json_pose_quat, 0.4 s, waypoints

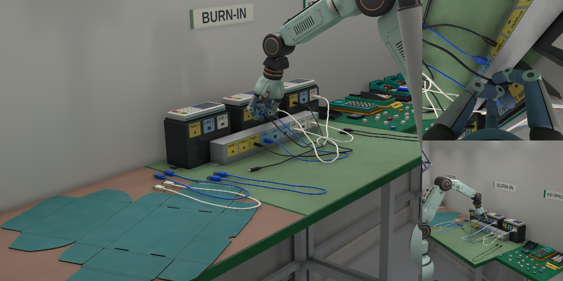R 553 15 901, 28 0 -96, 96 1 28, 15, tips 0 28 101, 9 2 130, -8 2 130. Base. Camera -580 1333 1338, 69 -67 -27, -70 -71 -6
{"arm": {"position": [0.553, 0.015, 0.901], "rotation": [0.100, 0.695, 0.705, 0.099], "gripper": 0.015, "thumb": [0.000, 0.028, 0.101], "index": [0.009, 0.002, 0.130], "middle": [-0.008, 0.002, 0.130]}, "base": [0.000, 0.000, 0.000]}

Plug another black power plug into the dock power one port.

{"arm": {"position": [0.559, 0.015, 0.900], "rotation": [0.087, 0.692, 0.711, 0.088], "gripper": 0.000, "thumb": [0.000, 0.028, 0.100], "index": [0.000, 0.002, 0.124], "middle": [0.000, 0.002, 0.125]}, "base": [0.000, 0.001, 0.000]}
